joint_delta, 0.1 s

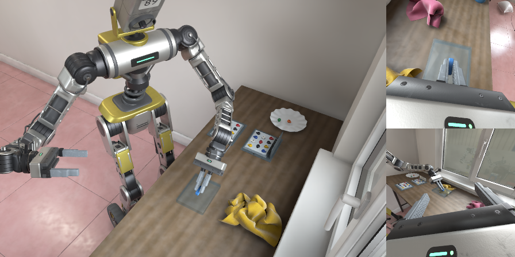R joints -10 37 47 103 -57 89 -81, 355 -376 1095, 54 84 -7, 80 -48 35, 110. L joints 38 19 -50 86 60 -52 153, 514 -31 880, 31 -69 -65, -91 -41 -1, 11. Torso joints 455. Base. Camera 1053 -510 1821, -58 47 -67, 60 80 4

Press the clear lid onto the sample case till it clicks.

L476573537522585509424489 B500500500
